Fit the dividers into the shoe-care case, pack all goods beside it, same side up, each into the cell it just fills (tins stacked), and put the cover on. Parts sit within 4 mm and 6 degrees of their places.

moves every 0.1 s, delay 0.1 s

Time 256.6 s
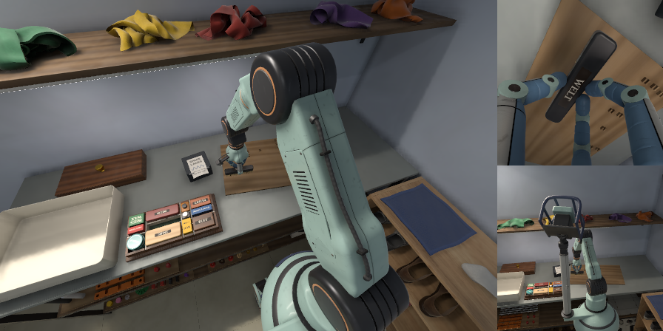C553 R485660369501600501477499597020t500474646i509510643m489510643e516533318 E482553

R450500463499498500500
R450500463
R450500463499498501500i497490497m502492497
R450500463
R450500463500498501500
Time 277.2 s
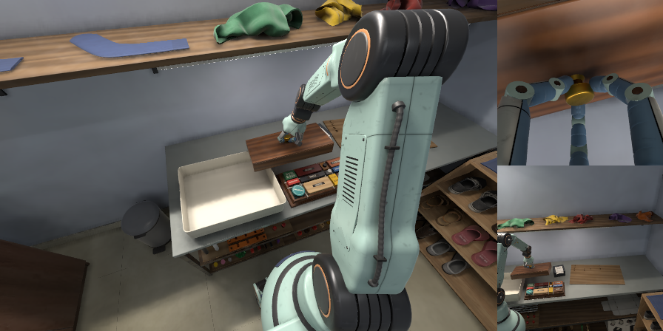C553 R545640395491596525412481542024t500483645i515512645m479509646e547523315 E481553

R552501467500501498500
R552501467m533486479
R552501468
R551501470i474484483m532487480
R544500473t500518491i473485482m533486479
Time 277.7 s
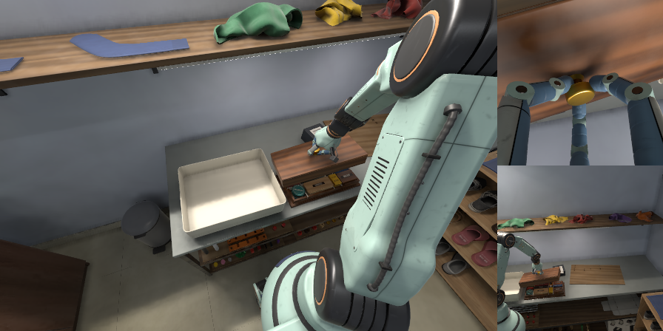C553 R574641377491596526412480543024t500483644i517511646m480511646e559517306 E482553

R531499480
R518498488499500499500
R507499496i471486481m531485479
hold
hold
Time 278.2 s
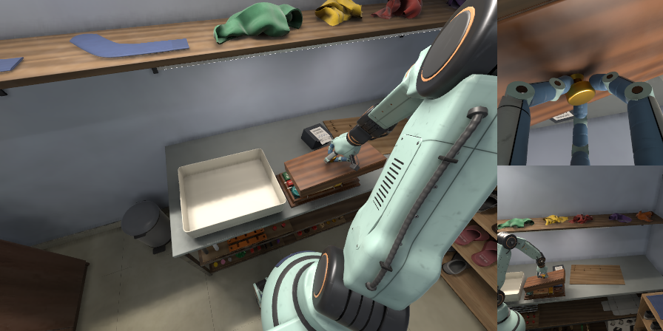C553 R586641370492597525412481543024t500483645i517511646m481511646e565516302 E481553

hold
R500500499500500501500
R500503499501499503500
R500507499502499506500
R500509499503499508500
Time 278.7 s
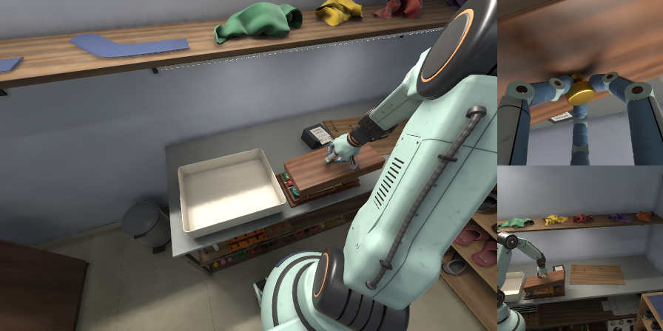C553 R586642370488596526412478542024t500483645i517511646m481511646e566516303 E481553

R500510499503498509500
R499511499503498509500
R500511499504499509500
R500510499504499508500t499517491i470487480m532485478
R500507499503499506500
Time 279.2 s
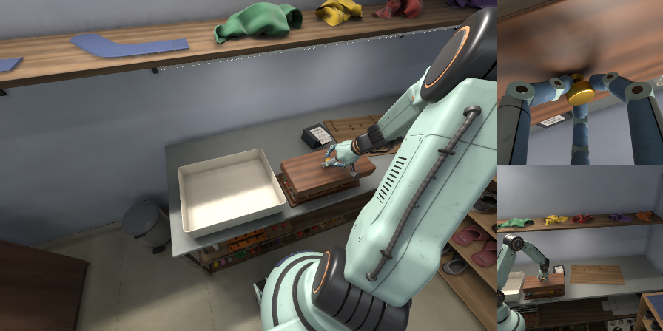C553 R585648370472591531416461538024t500483645i517511646m481511646e573521307 E482553

R500504499501499505500
R500501500
R500500500
Rt499516492
R500499499501500500500
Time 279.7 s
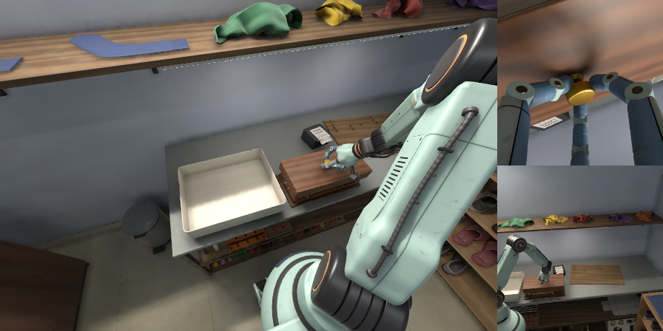C553 R585650370466588532418455537024t500483645i517511646m481511646e577524309 E481553

hold
hold
R500506500
R500514500499499501500
R500517500
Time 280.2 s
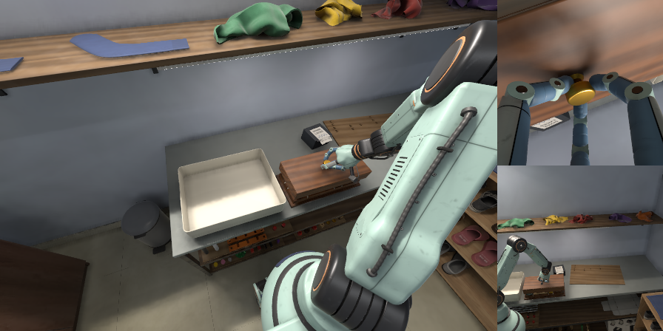C553 R585653370466588533418455536024t500483645i517511646m481511646e577524309 E481553

R501515499t499516493m533485477
R500509499
hold
hold
hold
hold
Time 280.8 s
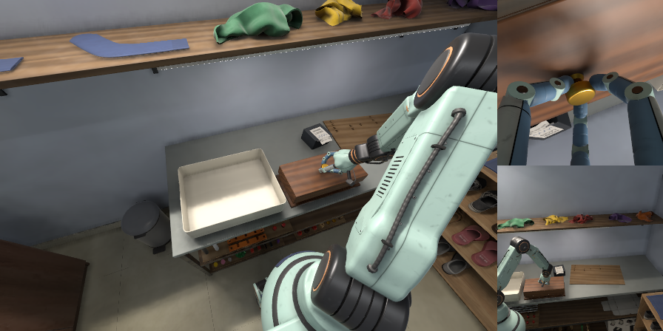C553 R585658370465588532419455536024t500483645i517511646m481511646e580529313 E482553

R501499500500500499500
R502499500
R501501500501501499500
R500504499
R500505499500500500500
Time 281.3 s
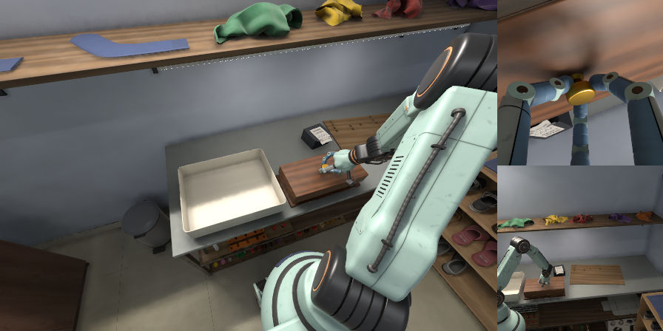C553 R585659370466588533418455536024t500483645i517511646m481512646e580529313 E481553

R501504500t499515493i470487480m532486478
R501504500
R500504500
R500503500t499515493m533485477
R500503500
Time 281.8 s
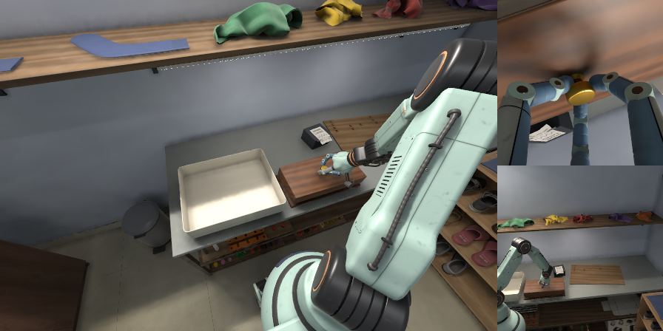C553 R585662370466588532418455536024t500483645i517511646m481512646e581531315 E481553

R501504499500500499500
R501505500
R501505500
R500504500t499514494m532486478
R500502500
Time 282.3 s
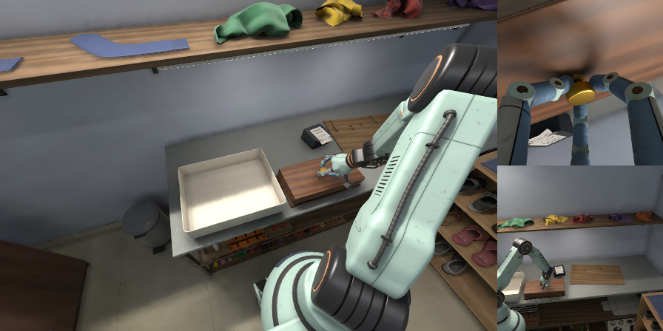C553 R585665370466588532418455536024t500483645i517511646m481512646e582533316 E481553

R501501499
hold
hold
R501499500
R501500500t500507497i483493491m518492491
Rt500501500i499500500m501500500
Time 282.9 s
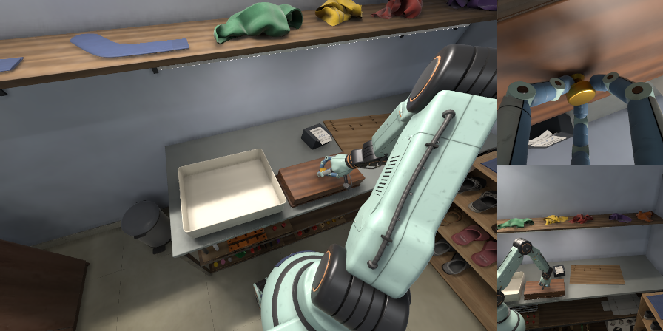C553 R585666370466589532418456536024t500484645i517511646m481512646e582533317 E481553

R501498500t500498500i502501500m498501500
Rt500495500i503502500m497502500
R500498500t500487501i508504500m492504500
R500498500t500485501i509504500m492504500
R500498500t500485501i506502500m496502500
R500499500t500487502m499500500
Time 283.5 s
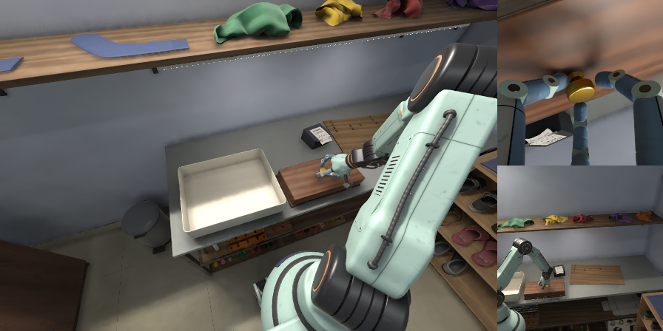C553 R585665370467589532418456536041t500475645i525515646m473516647e582533316 E481553

R500500500t500489502
R500500500
R500500500
R500500500t500493502
R501496499t500494502
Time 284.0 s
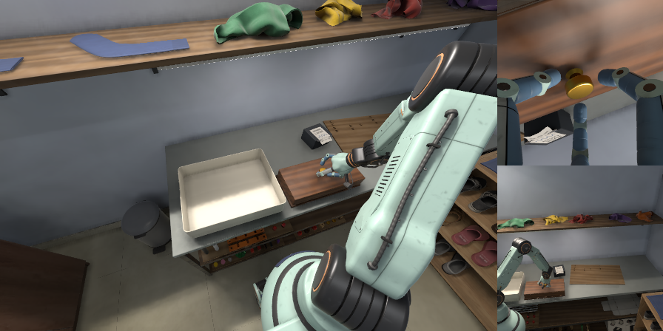C553 R585664370467589532418456536049t500466645i527516646m472516646e581532316 E481553

R502489497t500495502
R503482496t500501501
R504476495t500506499
R504476491497500497500t500506499
R505477485493500493500t500504499
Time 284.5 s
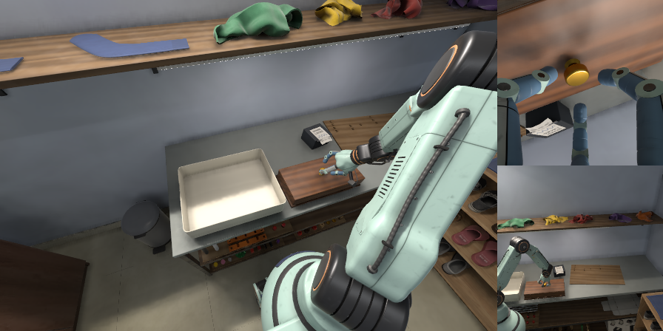C553 R587656368467589532418456536051t500463647i527516646m472516646e579527311 E481553

R505477480489500490500t500502500
R505478476487500488500
R505479474486500486500
R505480473485500485500
R505482477487500487500
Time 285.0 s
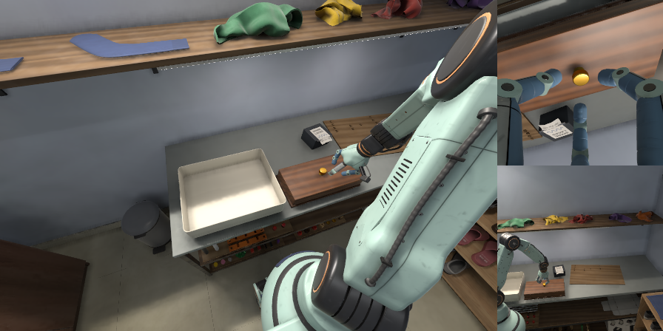C553 R590644357485598515412480543048t500468647i528516646m472516646e569516301 E481553

R504487484491500491500
R502493491494500495500
R501498497497500498500
R500500500
hold
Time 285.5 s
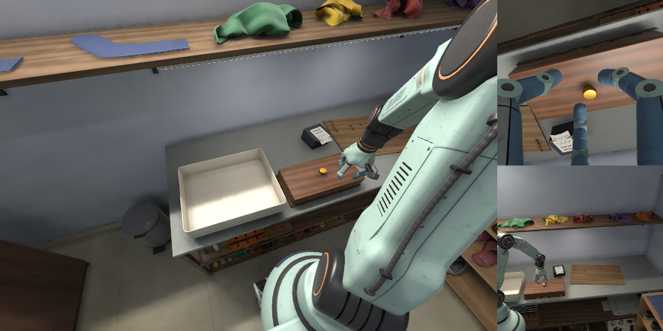C553 R593638349500600500410500544048t500468647i528516646m472516646e563512296 E481553

hold
hold
hold
hold
hold
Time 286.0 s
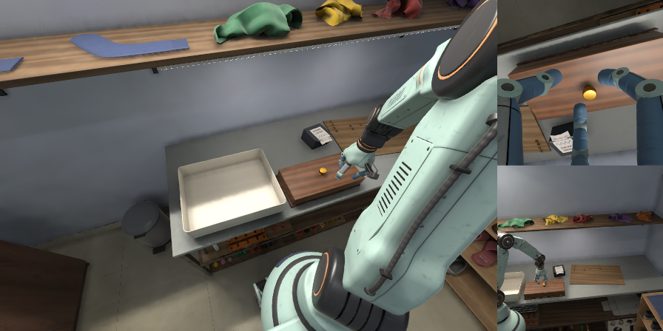C553 R592638349500600500410500544048t500468647i528516646m472516646e563512296 E481553

hold
hold
hold
hold
hold
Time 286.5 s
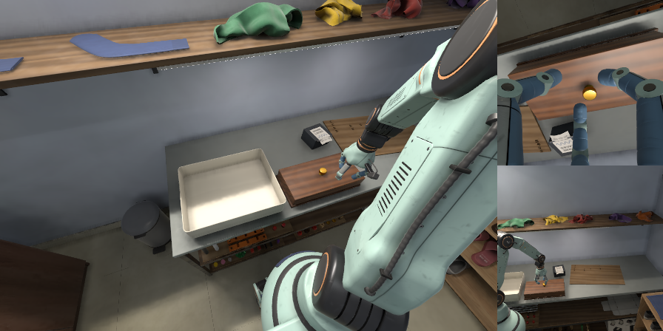C553 R592638349500600500410500544048t500468647i528516646m472516646e563512296 E481553

done
